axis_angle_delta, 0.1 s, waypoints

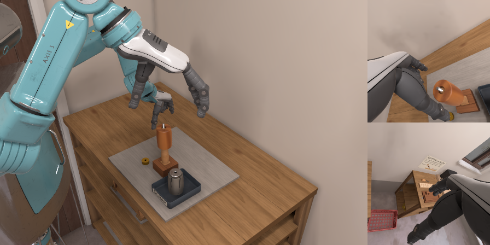R 532 -196 674, 0 0 -100, 100 0 0, 96, tips 15 -12 123, 21 106 124, 4 106 125. L 417 341 264, 0 1 -100, -43 -90 0, 71, tips 15 12 123, 16 -104 124, 6 -43 77. Base. Camera 626 -704 1005, -10 81 -58, 99 12 -1

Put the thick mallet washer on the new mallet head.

right position: 0.0 0.1 -0.1; rotation: -0.49 -0.87 -0.04 0.1
left rotation: -0.90 -0.06 0.43 0.5; gripper: 7.0; thumb: 0.0 0.0 0.0; index: 0.0 -0.1 0.0; middle: 0.0 0.0 -0.3
base: -0.1 0.0 0.0
